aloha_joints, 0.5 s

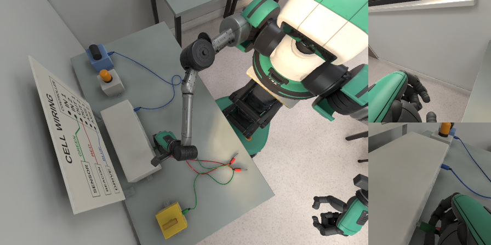R joints 114 6 -123 59 -97 95 -17, 659 -144 34, 36 -9 -93, -27 -96 -1, 0, tips 16 36 105, 18 58 107, 7 45 63, -10 43 56, -22 42 51. L joints 114 106 -77 133 79 -74 71, 440 372 210, 22 -31 -92, -82 -57 0, 8, tips 17 -31 106, 18 -63 108, 7 -43 74, -10 -40 66, -22 -39 60. Torso joints 164. Base. Camera 669 43 814, -21 -24 -95, -74 68 0
[1.993, 1.849, -1.345, 2.323, 1.384, -1.298, 1.233, 0.08, 0.017, -0.031, 0.106, 0.018, -0.063, 0.108, 0.007, -0.043, 0.074, -0.010, -0.040, 0.066, -0.022, -0.039, 0.060, 1.988, 0.105, -2.140, 1.036, -1.689, 1.659, -0.297, 0.00, 0.016, 0.036, 0.105, 0.018, 0.058, 0.107, 0.007, 0.045, 0.063, -0.010, 0.043, 0.056, -0.022, 0.042, 0.051, 0.164, 0.000, 0.000, 0.000]

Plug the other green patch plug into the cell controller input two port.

[1.986, 1.839, -1.353, 2.316, 1.375, -1.293, 1.237, 0.08, 0.018, -0.030, 0.106, 0.018, -0.063, 0.108, 0.006, -0.043, 0.074, -0.010, -0.040, 0.066, -0.021, -0.039, 0.060, 1.928, 0.075, -2.098, 0.903, -1.744, 1.659, -0.376, 0.00, 0.020, 0.055, 0.094, 0.023, 0.039, 0.094, 0.007, 0.045, 0.064, -0.010, 0.043, 0.056, -0.021, 0.042, 0.051, 0.165, 0.000, 0.000, 0.000]
